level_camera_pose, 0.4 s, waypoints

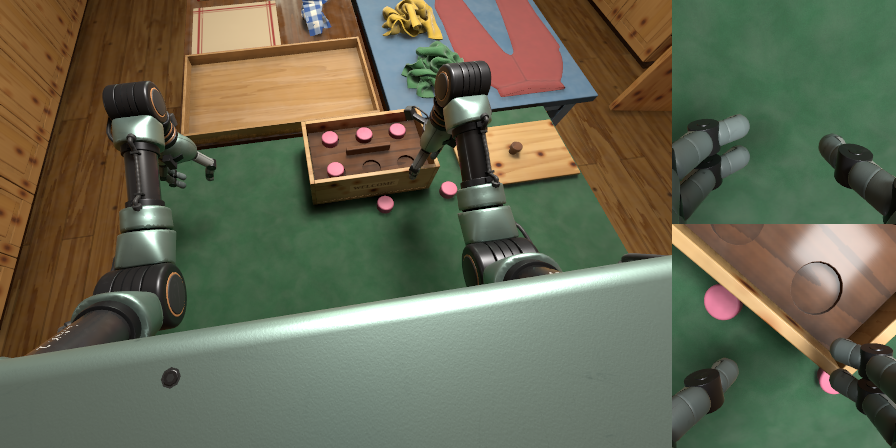R 207 621 444, -3 100 3, 59 0 80, 61, tips 0 -40 146, 12 38 147, -12 39 147. L -332 625 404, 0 100 4, 99 0 16, 46, tips 0 32 146, 12 -31 147, -12 -31 146. Base. Camera 770, 0 91 42, 100 0 0
R552655361497600503559500580061t500500500i500500500m500500500 L417656351500600504599500516046t500500500i500500500m500500500 B500500500

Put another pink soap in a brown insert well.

R567657361496600501518500598061 Lm500501500
